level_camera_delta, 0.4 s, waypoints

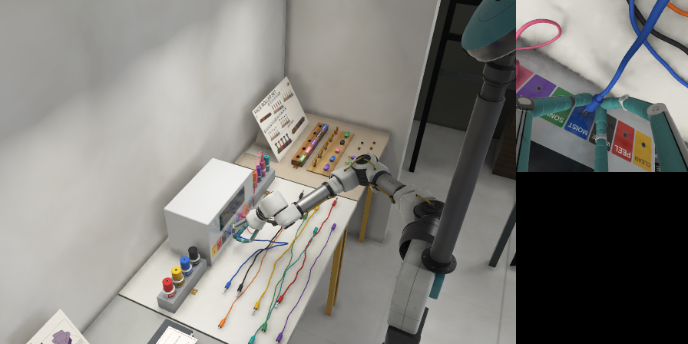R -87 1422 1382, -50 84 22, -41 0 -91, 6, tips 0 -21 197, 3 1 199, -4 1 199. Base. Camera 2341, 0 62 79, 100 0 0

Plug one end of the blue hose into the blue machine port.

R482499509498500501523t500521493i469483482m532483482
